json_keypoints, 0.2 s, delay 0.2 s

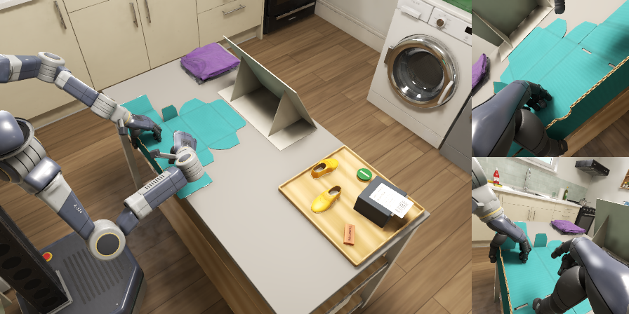R 494 -142 108, -10 55 -83, 64 68 37, 52, tips 15 3 124, 15 96 125, 6 44 74, -10 40 66, -21 39 60. L 463 20 19, -5 0 -100, -99 15 5, 71, tips 15 -4 124, 20 -94 126, 4 -86 125, -12 -87 122, -28 -88 109. Base. Camera 142 -994 1111, 38 53 -76, 81 -59 0
{"right": {"points": [506.8, -207.7, 207.3, 471.4, -166.5, 94.4, 517.5, -117.9, 120.7], "thumb": [15.5, 2.7, 123.9], "index": [15.2, 95.6, 125.2], "middle": [6.4, 43.8, 74.1], "ring": [-10.1, 40.0, 66.4], "little": [-21.4, 39.2, 59.8]}, "left": {"points": [468.8, 20.9, 138.7, 418.4, 27.4, 21.0, 507.8, 13.5, 16.7], "thumb": [15.2, -4.4, 124.3], "index": [20.4, -93.9, 125.8], "middle": [3.7, -86.0, 124.7], "ring": [-12.2, -86.6, 121.8], "little": [-27.7, -87.5, 109.4]}, "base": [0.0, 0.0, 0.000]}

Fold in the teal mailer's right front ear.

{"right": {"points": [481.4, -225.2, 186.7, 435.7, -165.1, 90.3, 472.6, -136.0, 103.2], "thumb": [16.1, 18.4, 114.0], "index": [15.8, 75.9, 116.1], "middle": [6.4, 43.8, 73.1], "ring": [-10.1, 40.5, 65.3], "little": [-21.3, 39.3, 58.9]}, "left": {"points": [471.9, 20.5, 123.2, 417.5, 28.9, 8.3, 501.6, 16.0, -0.6], "thumb": [15.1, -10.3, 124.6], "index": [21.3, -92.1, 125.8], "middle": [4.1, -85.1, 125.2], "ring": [-12.2, -86.4, 121.8], "little": [-27.7, -87.6, 109.4]}}
